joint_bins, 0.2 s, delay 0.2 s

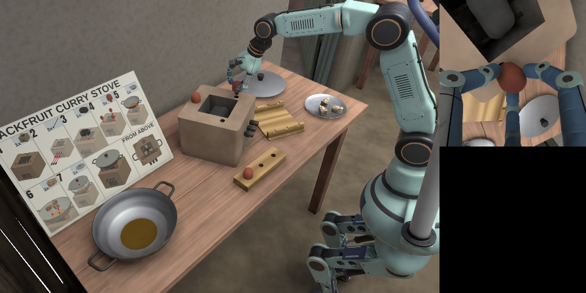R joints 1 14 84 5 50 48, 588 9 236, 37 6 -93, 58 -79 18, 32, tips 0 -25 146, 20 11 146, -20 12 146. Torso joints 191. Base. Camera 117 963 899, 37 -64 -68, -87 -50 0

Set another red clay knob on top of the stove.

128 129 129 128 126 128 30 128 128 128 128 128 128 128 128 128 128 128 128 128
